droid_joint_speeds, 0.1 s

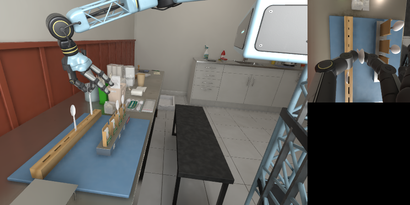R joints 37 85 67 93 82 -85 41, 766 -52 237, -1 -36 -93, -96 -25 11, 0, tips 0 -13 176, 30 111 167, 0 10 178, -30 111 167. Torso joints 787. Base. Camera 200 513 482, 34 -86 -37, -92 -39 7

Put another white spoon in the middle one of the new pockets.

[0.22, -0.19, 0.10, 0.68, 0.08, -0.11, 0.40, 1.00, 0.000, 0.000, 0.000, 0.000, 0.000, 0.000, 0.000, 0.000, 0.000, 0.000, 0.000, 0.000, -0.003, 0.000, 0.000, 0.00]
